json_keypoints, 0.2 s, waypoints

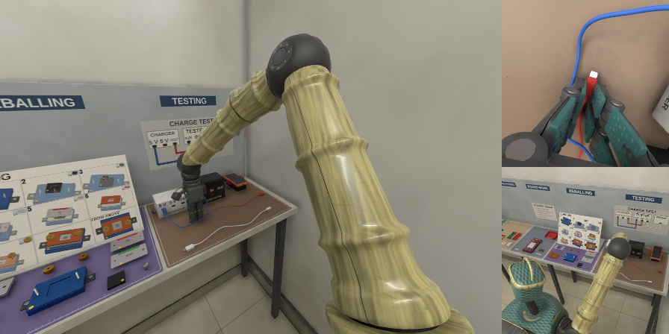R 774 -227 18, 0 0 -100, 100 2 0, 11. Base. Camera 127 -53 475, 77 -53 -36, -57 -82 0
{"arm": {"points": [774.4, -226.8, 137.7, 758.8, -227.0, 17.7, 789.6, -226.4, 17.7]}, "base": [0.0, 0.0, 0.000]}

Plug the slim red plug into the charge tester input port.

{"arm": {"points": [773.2, -225.9, 147.4, 763.5, -226.7, 27.4, 783.5, -226.3, 27.4]}}
